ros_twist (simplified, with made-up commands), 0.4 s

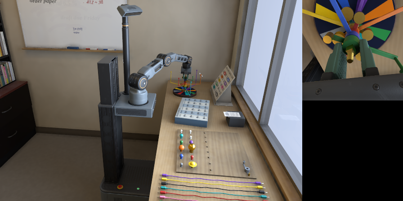R 427 548 170, 0 20 -98, 100 -5 -1, 24. Base. Camera 359 -1688 896, -11 91 -40, 99 12 1

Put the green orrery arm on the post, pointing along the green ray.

twist: {linear: {x: 0.000, y: 0.000, z: -0.004}, angular: {x: 0.00, y: 0.00, z: 0.00}}
gripper: {position: 0.038}
cmd_vel: {linear: {x: 0.000, y: 0.000}, angular: {z: 0.000}}
